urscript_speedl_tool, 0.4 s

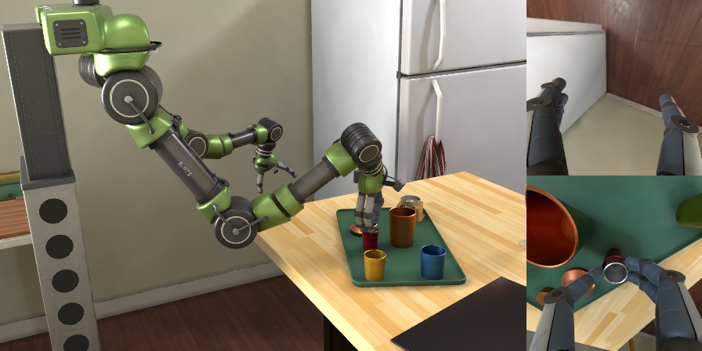R 243 600 1342, -1 100 -2, -54 -2 -84, 30, tips 0 -23 145, 12 23 147, -12 24 147. L 18 758 2092, 35 88 32, -84 45 -30, 126, tips 0 75 145, 12 -74 147, -12 -74 147. Base. Camera 1588, -1 33 95, 100 4 0

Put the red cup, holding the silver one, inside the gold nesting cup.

speedl(in_tool([0.000, 0.000, 0.000, 0.00, 0.00, 0.00]), a=5) # right
rq_move(161) # right
set_thumb([0.000, -0.019, 0.000]) # right
set_index([0.000, 0.016, 0.000]) # right
set_middle([0.000, 0.016, 0.000]) # right
speedl(in_tool([0.000, 0.000, 0.000, 0.00, 0.00, 0.00]), a=5) # left
rq_move(0) # left
set_thumb([0.000, 0.000, 0.000]) # left
set_index([0.000, 0.000, 0.000]) # left
set_middle([0.000, 0.000, 0.000]) # left
set_base([0.000, 0.000, 0.000])
